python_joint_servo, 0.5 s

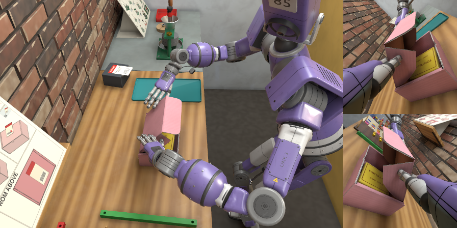R joints 40 45 -21 105 76 -56 -48, 496 -173 884, 27 14 -95, 39 89 24, 31, tips 57 103 75, 26 144 96, 5 153 102, -17 145 98. L joints 53 54 -41 102 86 -45 -49, 504 167 882, 27 -15 -95, -35 90 -24, 29, tips 57 -104 74, 27 -143 97, 4 -153 102, -18 -145 97. Torso joints 452. Base. Camera 395 828 1752, 4 -73 -69, -100 -4 -1
right.servo_j([0.706, 0.792, -0.374, 1.838, 1.331, -0.980, -0.838])
right.gripper.move(0.031)
right.move_thumb(0.057, 0.103, 0.075)
right.move_index(0.026, 0.144, 0.096)
right.move_middle(0.005, 0.153, 0.102)
right.move_ring(-0.017, 0.145, 0.098)
left.servo_j([0.918, 0.942, -0.710, 1.786, 1.500, -0.785, -0.861])
left.gripper.move(0.029)
left.move_thumb(0.057, -0.104, 0.074)
left.move_index(0.027, -0.143, 0.097)
left.move_middle(0.004, -0.153, 0.102)
left.move_ring(-0.018, -0.145, 0.097)
torso.move(0.452)
base.move(0.000, 0.000, 0.000)

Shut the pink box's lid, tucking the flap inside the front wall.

right.servo_j([0.649, 0.811, -0.371, 1.871, 1.292, -0.937, -0.859])
right.move_thumb(0.056, 0.105, 0.074)
right.move_index(0.030, 0.147, 0.090)
right.move_middle(0.004, 0.153, 0.103)
right.move_ring(-0.018, 0.144, 0.098)
left.servo_j([0.872, 0.968, -0.712, 1.819, 1.467, -0.739, -0.886])
left.gripper.move(0.030)
left.move_thumb(0.055, -0.104, 0.073)
left.move_index(0.028, -0.145, 0.094)
left.move_ring(-0.018, -0.144, 0.097)
